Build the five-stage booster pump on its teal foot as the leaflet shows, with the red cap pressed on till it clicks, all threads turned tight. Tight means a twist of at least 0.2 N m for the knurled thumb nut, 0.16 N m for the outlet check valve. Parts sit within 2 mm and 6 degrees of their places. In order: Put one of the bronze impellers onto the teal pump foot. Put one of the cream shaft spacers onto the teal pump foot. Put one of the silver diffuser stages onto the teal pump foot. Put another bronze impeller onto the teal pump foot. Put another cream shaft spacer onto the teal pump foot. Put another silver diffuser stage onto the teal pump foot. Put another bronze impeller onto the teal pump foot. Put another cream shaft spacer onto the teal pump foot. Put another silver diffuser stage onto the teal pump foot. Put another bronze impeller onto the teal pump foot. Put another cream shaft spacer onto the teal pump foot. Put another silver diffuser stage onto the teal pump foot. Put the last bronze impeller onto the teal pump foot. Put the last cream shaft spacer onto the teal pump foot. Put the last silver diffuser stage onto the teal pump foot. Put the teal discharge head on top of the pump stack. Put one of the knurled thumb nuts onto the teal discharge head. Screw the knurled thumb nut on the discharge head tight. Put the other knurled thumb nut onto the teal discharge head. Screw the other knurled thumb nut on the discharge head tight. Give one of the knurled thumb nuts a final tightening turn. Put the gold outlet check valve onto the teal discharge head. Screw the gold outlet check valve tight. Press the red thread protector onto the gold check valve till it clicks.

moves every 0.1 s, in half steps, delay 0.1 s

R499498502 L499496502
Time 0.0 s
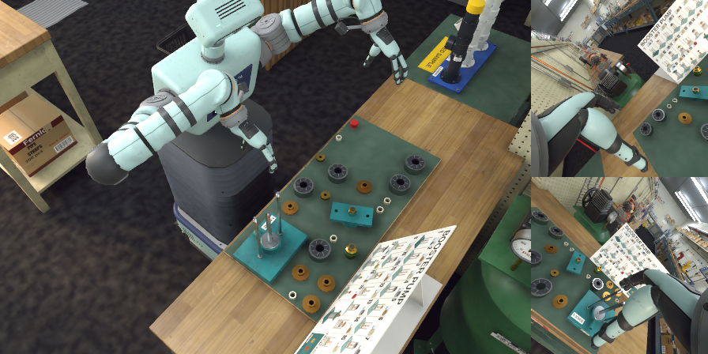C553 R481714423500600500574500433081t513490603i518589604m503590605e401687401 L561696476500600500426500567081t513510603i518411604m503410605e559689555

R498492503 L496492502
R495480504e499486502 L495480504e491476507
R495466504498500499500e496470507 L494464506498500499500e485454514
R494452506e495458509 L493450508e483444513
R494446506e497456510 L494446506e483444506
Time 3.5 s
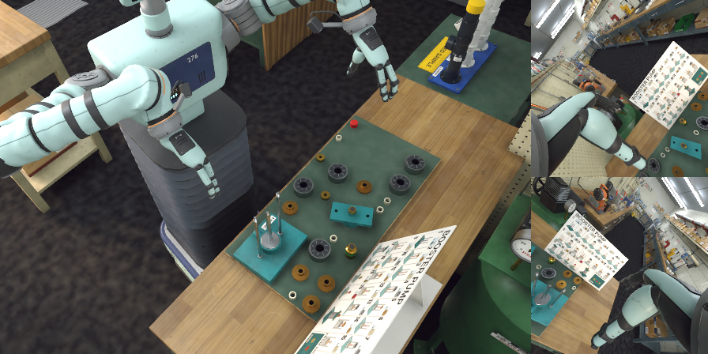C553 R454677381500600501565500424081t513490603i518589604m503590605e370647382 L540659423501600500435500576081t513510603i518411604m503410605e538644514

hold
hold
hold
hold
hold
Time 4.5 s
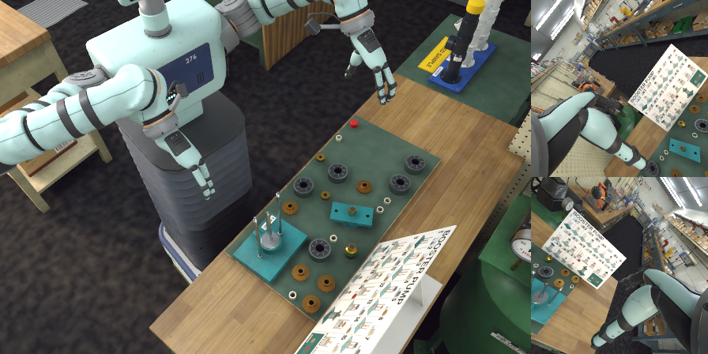C553 R453677382500600500565500424081t513490603i518589604m503590605e367647379 L540659423500600500435500576081t513510603i518411604m503410605e537644509

Li499500500m500504500
Li498500500m500524497
Li496500500m501545480
Li496500500m501545466
Lm501527462
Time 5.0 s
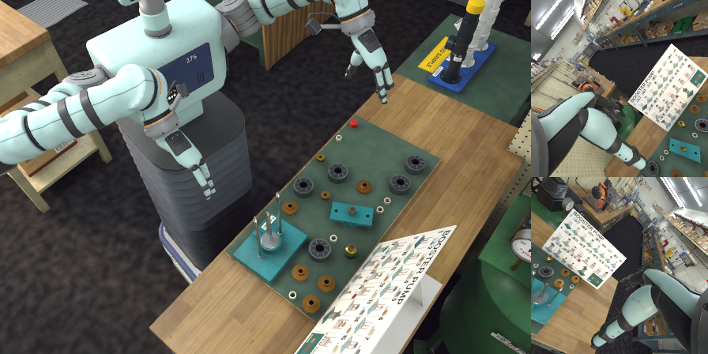C553 R453677382500600500565500424081t513490603i518589604m503590605e367647379 L540659423500600500435500576069t513510603i515411604m505446595e537644509

Lm501510476
hold
Lm500500497
hold
Ri499500500m500496500 Lm500500499
Ri498500500m500476497
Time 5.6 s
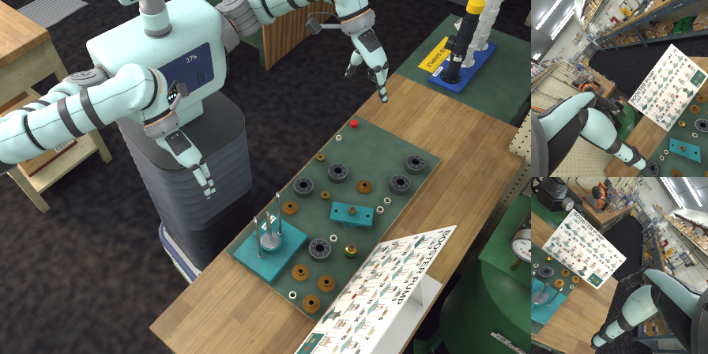C553 R453677382500600500565500424081t513490603i518589604m503590605e367647379 L540659423500600500435500576060t513511603i513412604m505463563e537644509

Ri496500500m501455480
Ri496500500m501455466
Rm501473462
Rm501490479
hold
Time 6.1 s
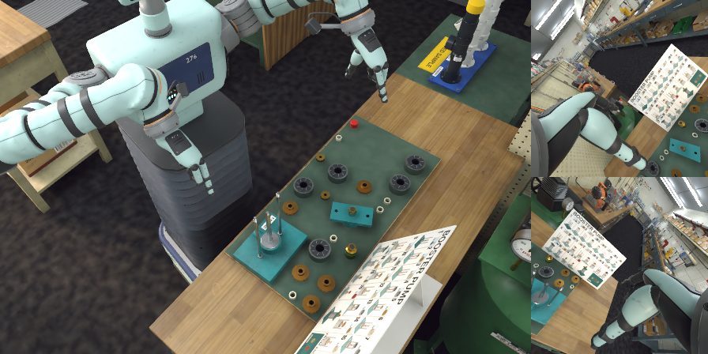C553 R453677382500600500565500424061t513490603i513588604m505538569e367647379 L540659423500600500435500576060t513511603i513412604m505463562e537644509

Rm500499496
Rm500500496
R500500504502500501500
R501506510507498500500
R501512517513494498500
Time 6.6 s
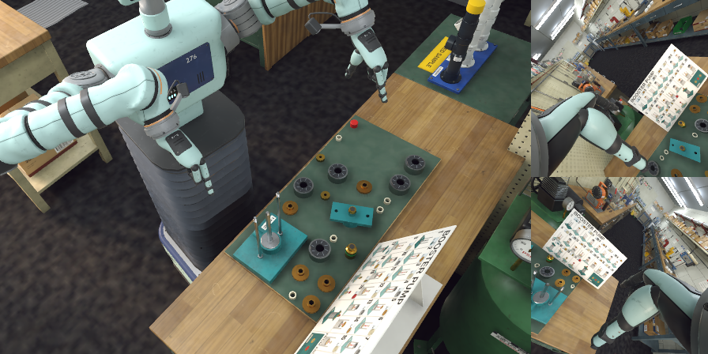C553 R454677382500600501565501424060t513489603i513588604m505536562e368647379 L540659423500600500435500576060t513511603i513412604m505463562e537644509

R502520527522490499500
R505526538529488499500
R509528547537488496500
R508528556548486494500e497530489
R507524567556486492500e493534489
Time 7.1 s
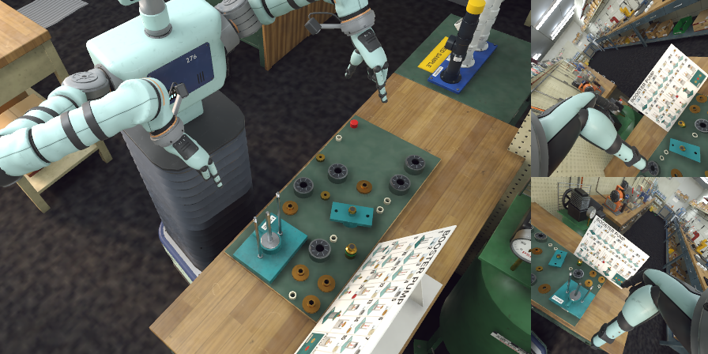C553 R456684393501596528572519433060t513489603i513588604m505537562e368652377 L540659423500600500435500576060t513511603i513412604m505463562e537644509

R507514574564488490500e494542487
R508500577573492487500e492550486
R507484574579496484500e488552488
R508466565587502482500e487558490
R510448550595508482500e482564491
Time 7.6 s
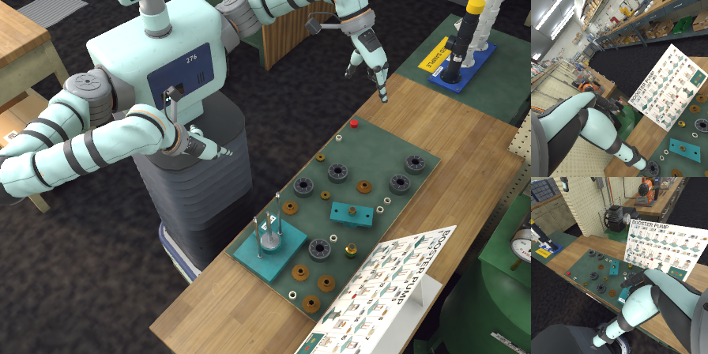C553 R458684414506559580581545461060t513489603i513588604m505537562e365663374 L540659423500600500435500576060t513511603i513412604m505463562e537644509

R511432525602516482500e477566496
R511422493605526484500e474566501
R513422459609534488500e465568505
R510432425611538494500e467568508
R507450390612544499500e464568513
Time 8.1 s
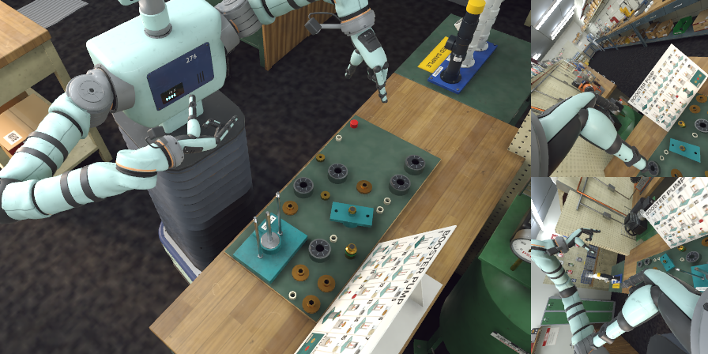C553 R462664415527477594583555489060t513489603i513588604m505537562e358679373 L540659423500600500435500576060t513511603i513412604m505463562e537644509

R502478364614548505500e461564519
R492512349614550512500e458562524
R482548343612550520500e456556527
R469584349608546525500e454550531
R456612367606542528500
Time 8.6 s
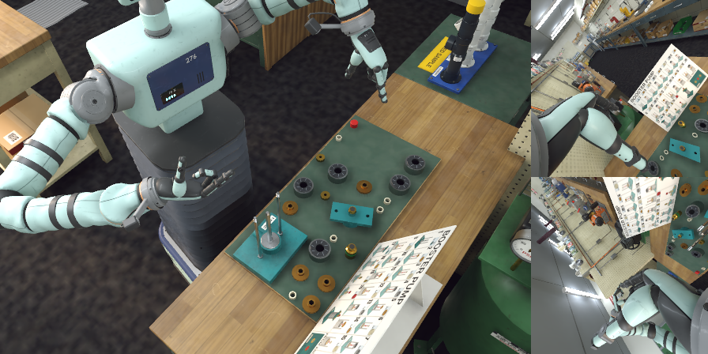C553 R461663371561421502578560517060t513489603i513588604m505537562e346694379 L540659423500600500435500576060t513511603i513412604m505463562e537644509

R446632391603540531500e455538536
R436642420599534533500e457530537
R426648449599530533500e455528541
R416646473605528530500e455518541
R405636495613530525500e455502541
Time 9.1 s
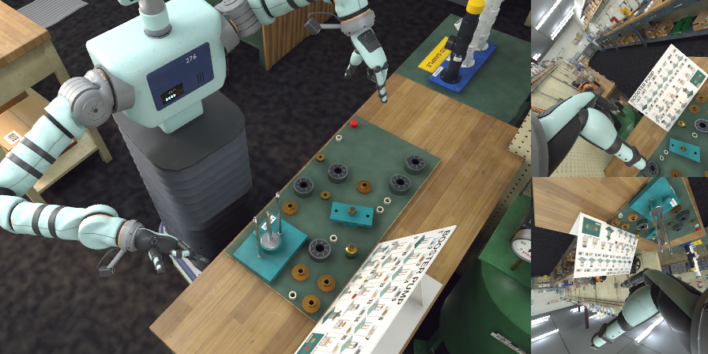C553 R445703345565478427571551549060t513489603i513588604m505537562e333703389 L540659423500600500435500576060t513511603i513412604m505463562e537644509

R402616512609534521500e456492539
R410590523597536516500e463488534
R422570530585534513500e469484528
R434552533572532512500e475482522
R446538533561528511500e481480517
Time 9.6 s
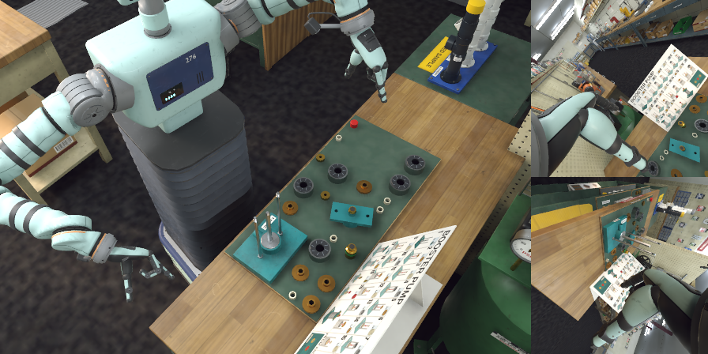C553 R420733349539558428583512555060t513489603i513588604m505537562e321701400 L540659423500600500435500576060t513511603i513412604m505463562e537644509

R457526530548522510500e486482512
R470516524535516507500e490488508
R481508517523510504500e496490502
R489502510510506503500e496494502
R497498505503502502500
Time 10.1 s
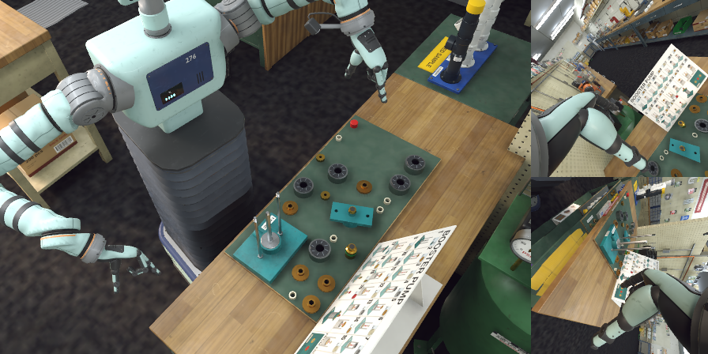C553 R411739356525581448590500543060t513489603i513588604m505537562e318698404 L540659423500600500435500576060t513511603i513412604m505463562e537644509

hold
hold
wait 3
R498494503
hold
R500496504
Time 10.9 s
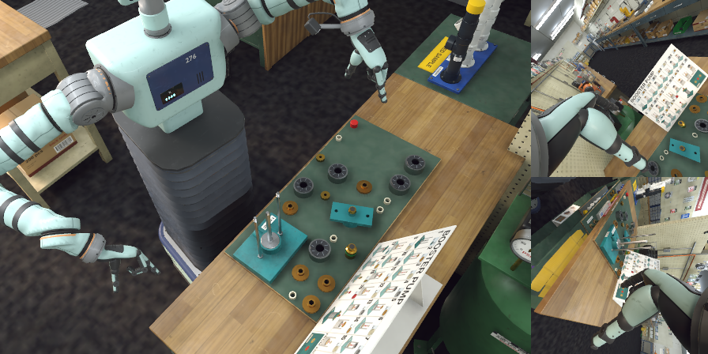C553 R411739356524582448591500542060t513489603i513588604m505537562e317697404 L540659423500600500435500576060t513511603i513412604m505463562e537644509

R500496504
hold
R501496503 L500500504t500499501i500502501
R512500512 L500516507500506496500t500493501i500507501
R525506524 L504538512501512491500t500488501i500512501
R540510538 L509566517501520487500t500488501i500512500
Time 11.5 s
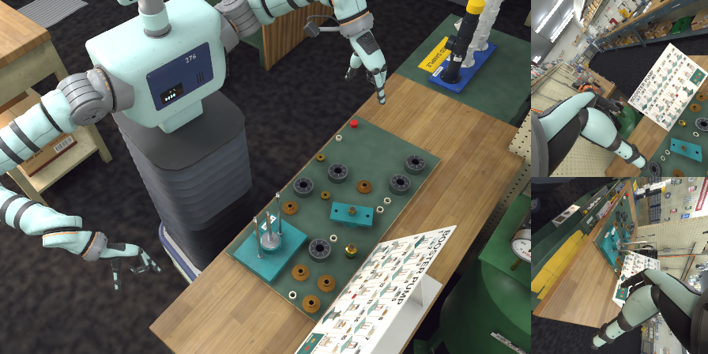C553 R411739357524582448591500542060t513489603i513588604m505537562e318697404 L540661423502600500437501577057t513509604i513415605m505463562e537645510

R553514548 L513586522503526483500i500504500
R550514546 L513596524503528483500t500494499i500504500
R536510533 L512600526501528482500t500496498
R518504520 L511600525502530480500t500499500i500509500
L509598524502530480500t500501500i499500500
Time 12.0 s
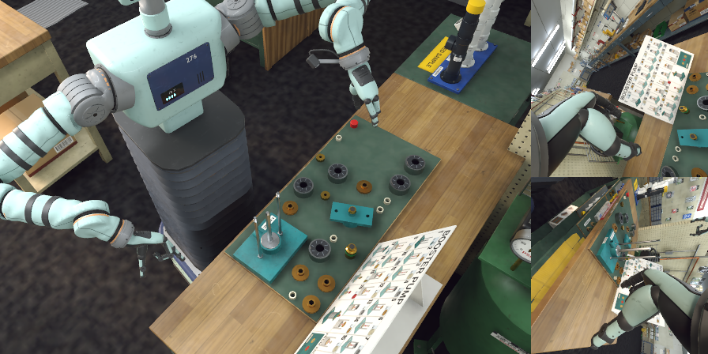C553 R423744367524582448591500542060t513489603i513588604m505537562e323700398 L544687429519598499460509591036t513494605i513428606m505463562e544658520

L509598524502528480500t500499500i500499500
R499496502 L511600525502528480500
L512600523502528480500
L513600524502530480500
L513600524502530480500
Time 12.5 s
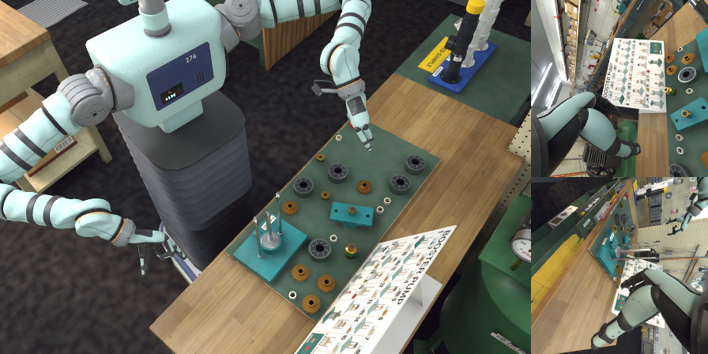C553 R424744368524582448591500542060t513489603i513588604m505537562e323701398 L548715434537593494488511599035t513493605i513428606m505463562e546672531

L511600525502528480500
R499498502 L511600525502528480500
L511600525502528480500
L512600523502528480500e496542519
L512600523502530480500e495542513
